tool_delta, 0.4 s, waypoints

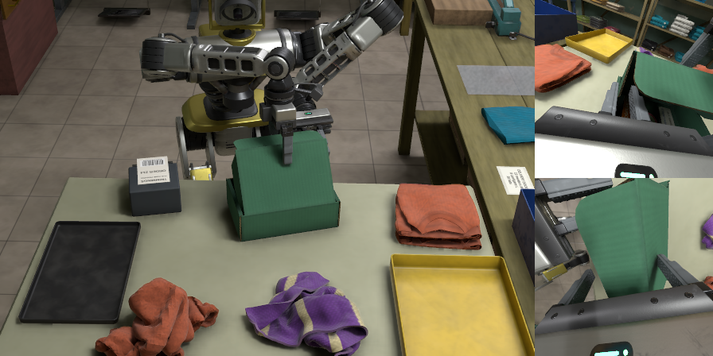R 32 949 1481, 3 100 -9, 25 -9 -96, 110. L 128 978 1505, 27 28 -92, -96 -3 -28, 20. Base. Camera 1916, 0 57 82, 100 0 0

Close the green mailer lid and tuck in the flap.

R500499500500500500500 L506466476501471491480
